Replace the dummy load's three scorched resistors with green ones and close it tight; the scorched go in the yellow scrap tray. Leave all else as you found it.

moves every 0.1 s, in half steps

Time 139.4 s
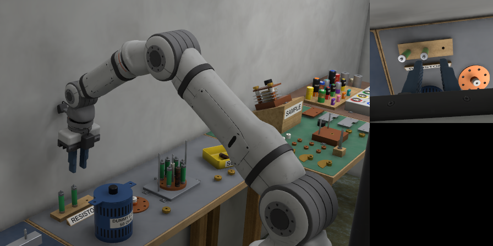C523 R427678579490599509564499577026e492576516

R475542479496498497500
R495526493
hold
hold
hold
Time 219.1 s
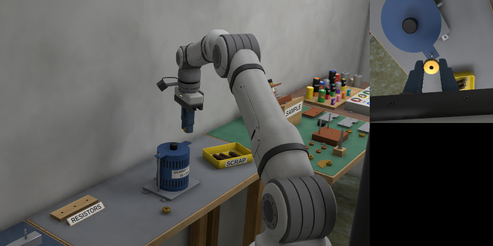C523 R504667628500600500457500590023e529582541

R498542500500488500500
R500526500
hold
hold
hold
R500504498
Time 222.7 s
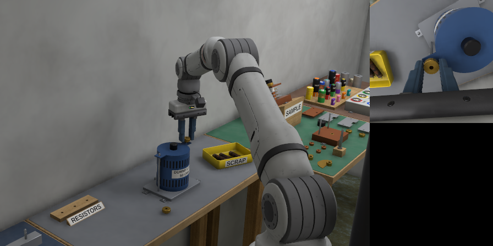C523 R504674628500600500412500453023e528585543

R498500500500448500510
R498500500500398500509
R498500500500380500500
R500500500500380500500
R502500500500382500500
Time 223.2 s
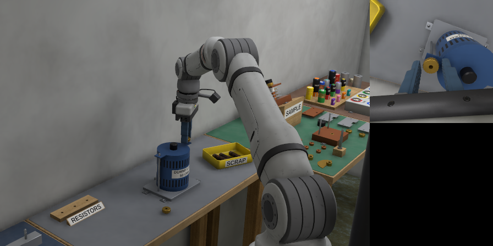C523 R504675628500600500475500403032e528585543

R502498500500382500500
R500498500498382500500
R500500500498380498500
R500500500500380500500
R500498500500382500500
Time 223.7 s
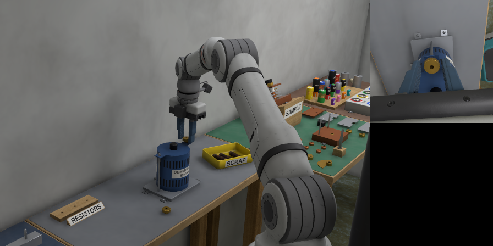C523 R504674628500600500583500444032e528585543

R502498500500382500500
R500500500500380500500
R500500500500382500500
R500500500500382500500
R500500500500380500500
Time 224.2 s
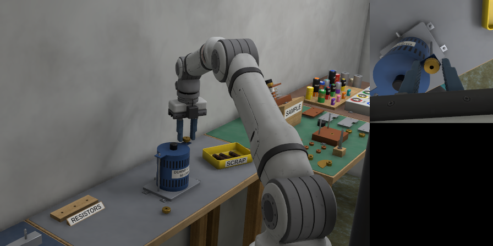C523 R504675628500600500587500550032e528585543

R500500500500380500500
R500498500500382500500
R500498500500382500500
R502500500500382500500
R502500500500382500500
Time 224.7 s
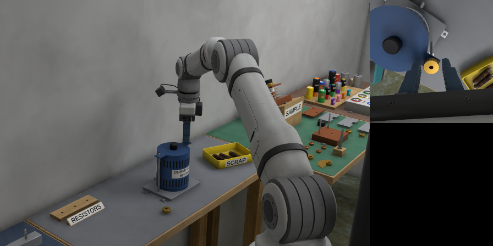C523 R504675628500600500493500600032e528585543

R500498500500380500500
R500498500502380500500
R500500500502382500500
R500500500500382500500
R500500500500380500500
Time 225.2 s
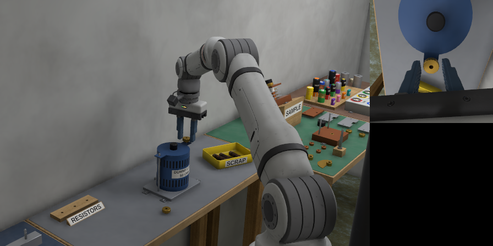C523 R504674628500600500407500537032e528585543

R500500500500390500483
R500498500500434500500
R500500500500488500500
R500500500500550500500
R500500500500596500500
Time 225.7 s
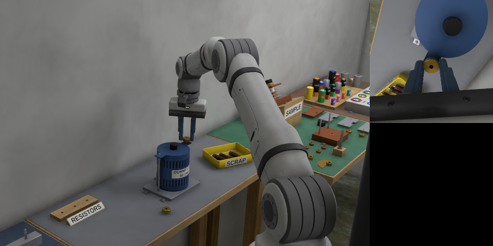C523 R504674628500600500403500523024e528585543

R500500498500614500500
R500500500500618500500
R500500500500620500500
R500500500500618500500
R500500500500618500500
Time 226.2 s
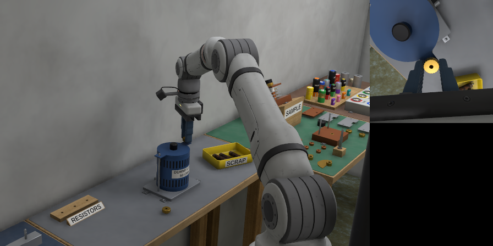C523 R504674628500600500477500597024e528585543

R498500500500618500500
R498500500500618500500
R498500500500618500500
R498500500500620500500
R498500500500620500500
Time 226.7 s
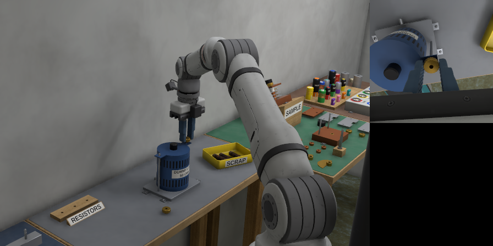C523 R504674628500600500578500563024e528585543

R500500500500618500500
R500500500502618500500
R500500500502618500500
R500500500500618500500
R500500500500618500500
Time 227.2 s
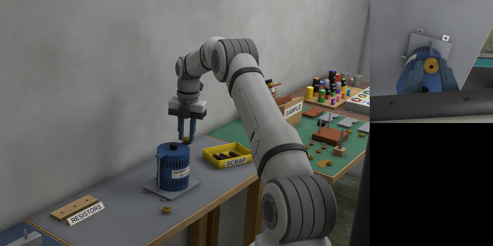C523 R504674628500600500591500458024e528585543

R500500500500618500500
R500500500500618500500
R500500500500620500500
R500500500500620500500
R500500500500618500500
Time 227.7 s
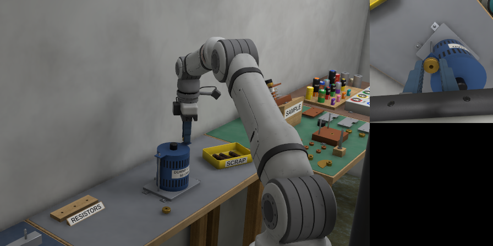C523 R504674628500600500502500400024e528585543

R500500500500618500500
R500500500502618500500
R500500500502618500500
R500500500500610500500
R500500500500570500500
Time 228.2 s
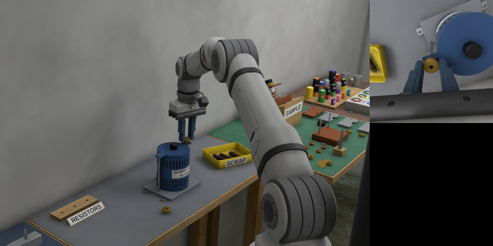C523 R504675628500600500415500448024e528585543

hold
hold
hold
R500500500500450500510
R500500500500400500508
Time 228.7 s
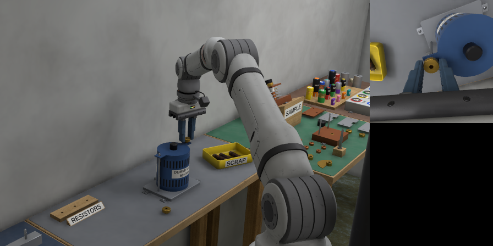C523 R504675628500600500427500431025e528585543

R500500500500384500500
R500500500500382500500
R500500500500380500500
R500498500500380500500
R500498500500382500500
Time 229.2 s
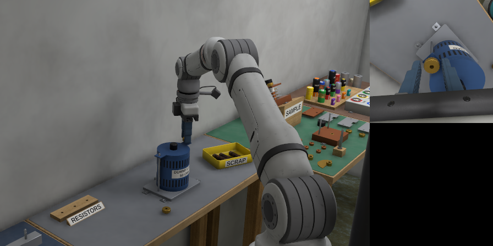C523 R504674628500600500530500405032e528585543

R500500498500382500500
R502500498500382500500
R500498500500380500500
R500500502500380500500
R500500500500382500500
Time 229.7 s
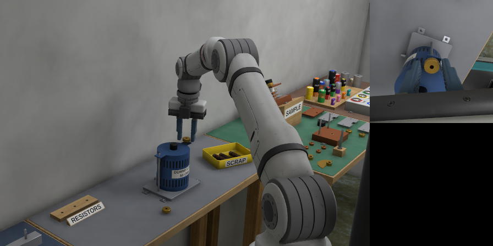C523 R504675628500600500597500475032e528585543

R500500500500382500500
R502498500500382498500
R502500500500382498500
R500500500500380500500
R500500500500380500500
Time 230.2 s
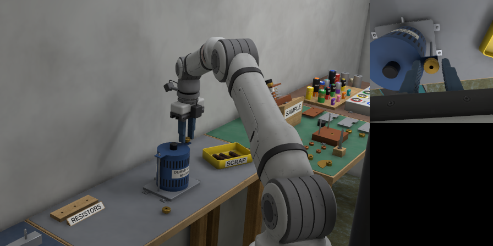C523 R504675628500600500556500583032e528585543

R500500500500382500500
R500500500500382500500
R500498500500380500500
R500498500500380500500
R500500500500382500500
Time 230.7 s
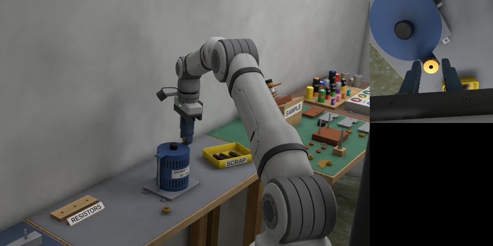C523 R504674628500600500450500586032e528585543

R500500500500382500500
R500500500500382500500
R500500498500382500500
R500500498500390500484
R500498500502432500500
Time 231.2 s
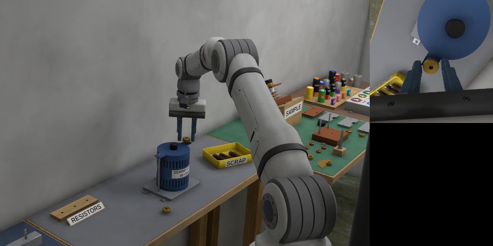C523 R504675628500600500400500507030e528585543

R500498500502488500500
R500498500500550500500
R500498500500596500500
R500498500500614500500
R500498500500618500500
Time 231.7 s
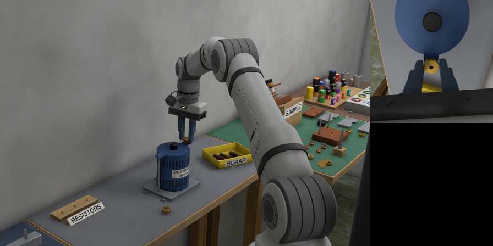C523 R504675628500600500415500553024e528585543

R500498500500618500500
R500498500500618500500
R500498500500620500500
R500498500500620500500
R500498500500618500500
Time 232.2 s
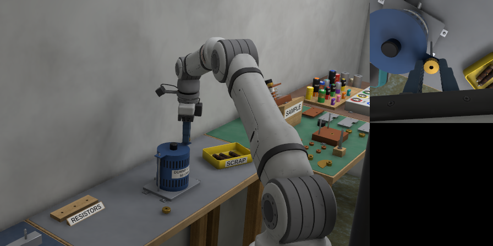C523 R504675628500600500522500598024e528585543

R500498500500618500500
R500498500502618500500
R500498500502618500500
R500498500500618500500
R500498500500618500500
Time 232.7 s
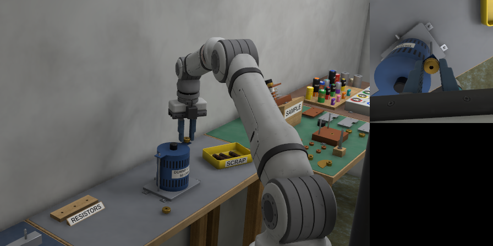C523 R504675628500600500597500523024e528585543

R500498500500618500500
R500498500500620500500
R500498500500620500500
R500498500500618500500
R500498500500618500500
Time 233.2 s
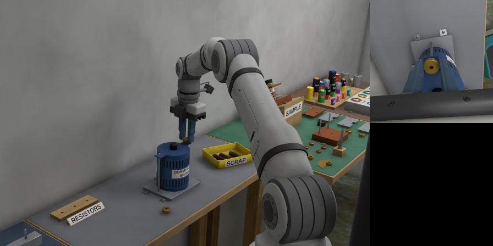C523 R504675628500600500564500423024e528585543

R500498500500618500500
R500498500500618500500
R500498500500618500500
R500498500500618500500
R500498500500620500500
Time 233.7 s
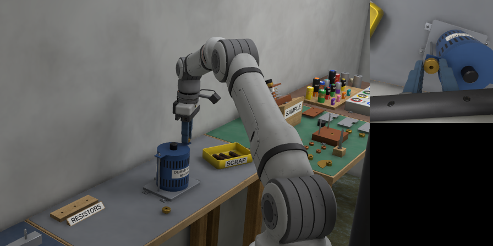C523 R504675628500600500459500409024e528585543

R500498500500620500500
R500498500500610500500
R500498500500568500500
R500498500500524500500
hold
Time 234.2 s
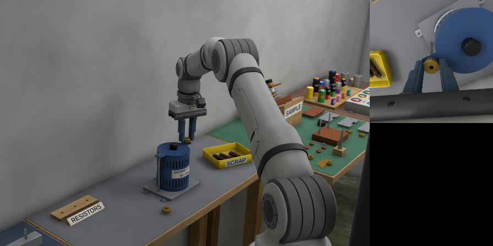C523 R504675628500600500412500452024e528585543

hold
R500498500500450500510
R500498500500400500508
R500498500500382500500
R500500500500382500500
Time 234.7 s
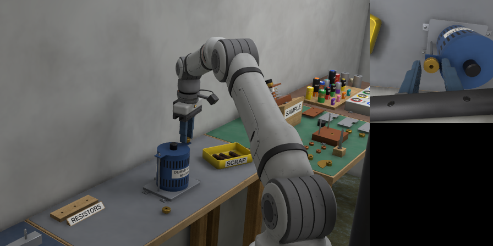C523 R504675628500600500464500407032e528585543

R500502500500382500500
R500502500500382500500
R500500500500380500500
R500498500500380500500
R500498498500382500500
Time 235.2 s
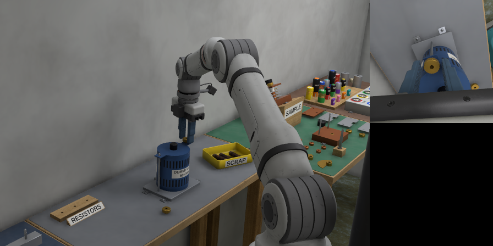C523 R504675628500600500568500427032e528585543

R500500498500382500500
R500500500500382500500
R500500500500382500500
R502500500500380500500
R502500500500380500500
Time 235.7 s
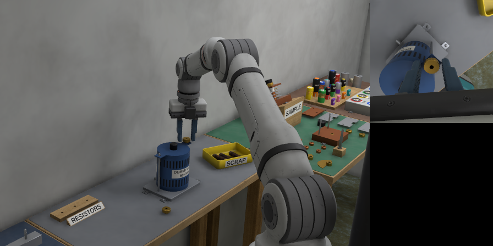C523 R504675628500600500598500519032e528585543

R500500500500382500500
R500500500500382498500
R500498500502380498500
R500498500500380500500
R500498500500382500500
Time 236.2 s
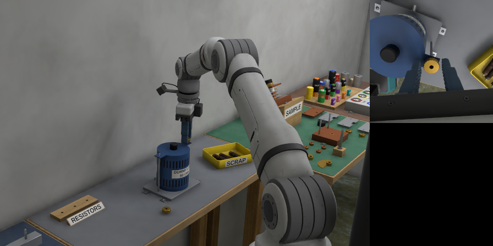C523 R504675628500600500515500599032e528585543

R500500500500382500500
R500500500500382500500
R500500500500382500500
R500500500500380500500
R500500500500380500500
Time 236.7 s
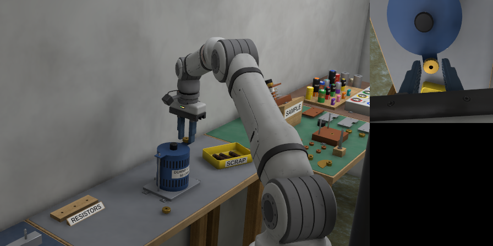C523 R504675628500600500417500556032e528585543

R500498500500382500500
R500500500500390500484
R500500500500434500500
R500500500500488500500
R500498500500550500500
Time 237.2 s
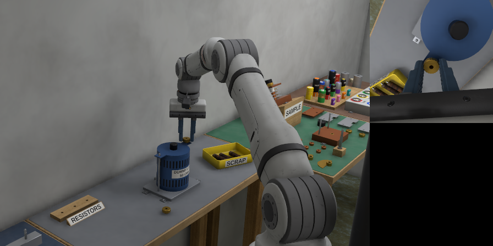C523 R504675628500600500400500504024e528585543

R500498500500596500500
R500498500500614500500
R500498500500618500490
R500498500500618500500
R500498500500618500500
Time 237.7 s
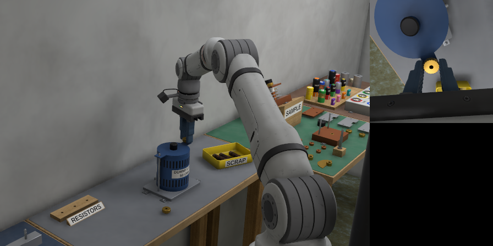C523 R504675628500600500447500585023e528585543

R500498500502620500500
R500498500502620500500
R500498500500618500500
R500498500500618500500
R500498500500618500500
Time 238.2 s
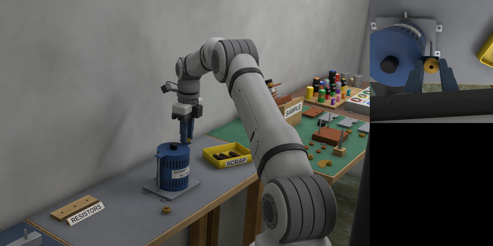C523 R504675628500600500562500579023e528585543

R500498500500618500500
R500498500502618500500
R500498500502618500500
R500498500500618500500
R500498500500620500500
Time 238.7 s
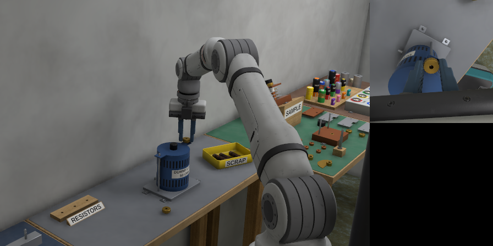C523 R504675628500600500598500479023e528585543

R500498500500620500500
R500498500500618500500
R500498500500618500500
R500498500500618500500
R500498500500618500500
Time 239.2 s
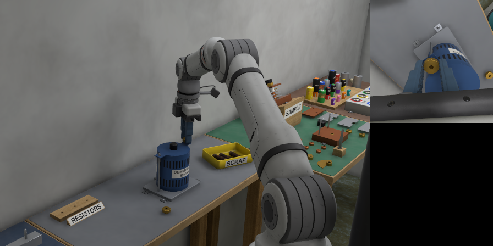C523 R504675628500600500524500403023e528585543

R500498500500618500500
R500498500500618500500
R500498500500618500500
R500498500500620500500
R500498500500612500500
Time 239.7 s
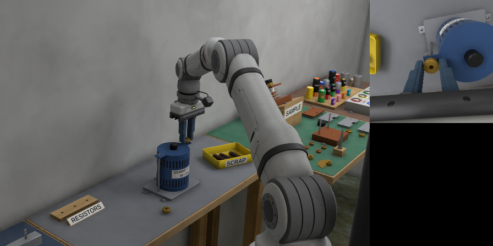C523 R504675628500600500424500435023e528585543

R500498500500568500500
R500498500500524500500
hold
hold
R500498500500450500510
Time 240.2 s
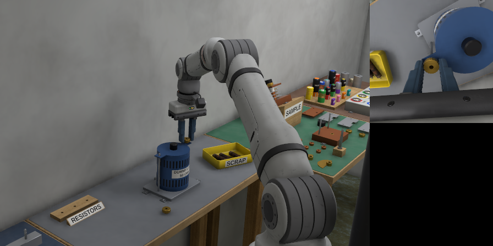C523 R504675628500600500415500448023e528585543

R500498500500400500508
R500498500500382500500
R500498500500382500500
R500498500500382500500
R500500500500380500500
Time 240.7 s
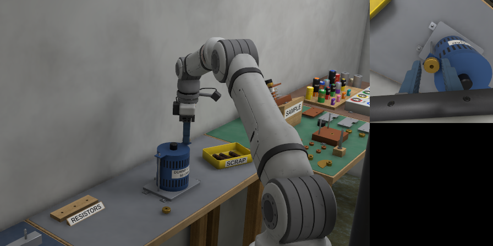C523 R504675628500600500508500400031e528585543

R500500498500380500500
R500500498500382500500
R500500500500382500500
R502500500500380500500
R502500500500380500500
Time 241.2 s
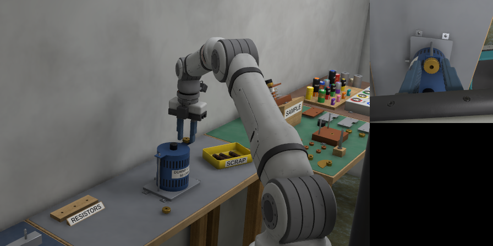C523 R504675628500600500589500454031e528585543

R500500500500382500500
R500500500500382500500
R500500500500382498500
R500498500500382498500
R500498500500380500500
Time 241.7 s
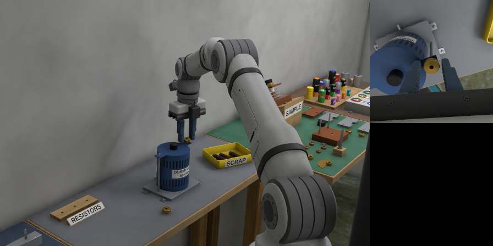C523 R504675628500600500573500568031e528585543

R500500500500380500500
R502500500500382500500
R500500500500382500500
R500500500500380500500
R500500500500380500500
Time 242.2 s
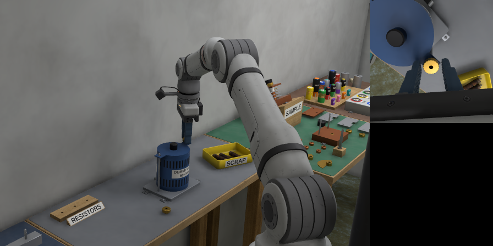C523 R504675628500600500481500598031e528585543

R500500500500382500500
R500498500500382500500
R500498500500382500500
R500500500500380500500
R500500500500390500468
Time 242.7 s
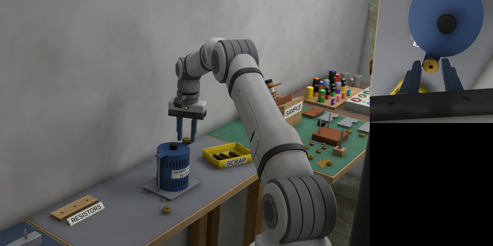C523 R504675628500600500401500515031e528586543

R500500500500434500500
R500498498500488500500
R500500498500550500500
R500500498502596500500
R500500498500616500500
